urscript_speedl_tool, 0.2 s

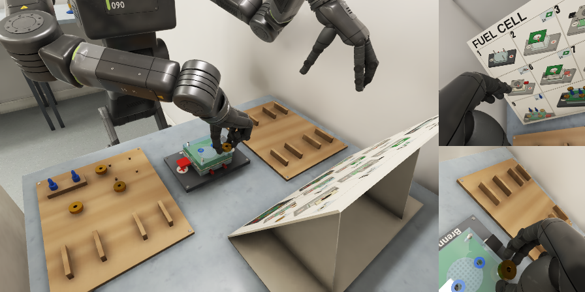R 28 385 466, 0 100 0, 68 0 74, 27, tips 16 25 124, 23 68 125, 6 68 125, -10 40 66, -22 39 59. L 241 211 489, 0 100 0, -80 0 59, 96, tips 15 12 123, 21 -106 124, 4 -106 125, -13 -107 122, -28 -105 102. Base. Camera 446, 2 64 77, 100 -3 0

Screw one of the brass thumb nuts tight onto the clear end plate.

speedl(in_tool([-0.002, 0.004, -0.001, -0.04, -0.01, -0.68]), a=5) # right
rq_move(181) # right
set_thumb([0.000, 0.000, 0.000]) # right
set_index([0.000, 0.000, 0.000]) # right
set_middle([0.000, 0.000, 0.000]) # right
set_ring([0.000, 0.000, 0.000]) # right
set_little([0.000, 0.000, 0.000]) # right
speedl(in_tool([-0.004, -0.002, 0.001, 0.00, 0.00, 0.00]), a=5) # left
rq_move(0) # left
set_thumb([0.000, 0.000, 0.000]) # left
set_index([0.000, 0.000, 0.000]) # left
set_middle([0.000, 0.000, 0.000]) # left
set_ring([0.000, 0.000, 0.000]) # left
set_little([0.000, 0.000, 0.000]) # left
set_base([0.000, 0.000, 0.00])
